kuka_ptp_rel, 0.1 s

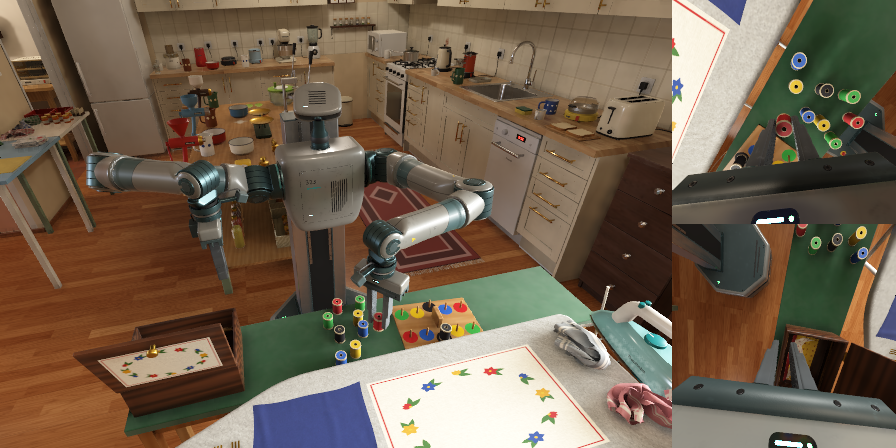R joints 143 63 -121 119 -62 95 -40, 455 -368 1036, 0 1 -100, 100 1 0, 20. L joints 98 15 -90 89 98 -92 23, 616 1 903, 0 0 -100, -78 -62 0, 29. Torso joints 569. Base. Camera 1237 -273 1633, -81 22 -54, 28 96 -3

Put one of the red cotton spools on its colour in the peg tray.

L: PTP_REL {A1 -0.16, A2 0.82, A3 0.26, A4 0.51, A5 -0.17, A6 -0.21, A7 -3.98}
L: GRIP(24.9)
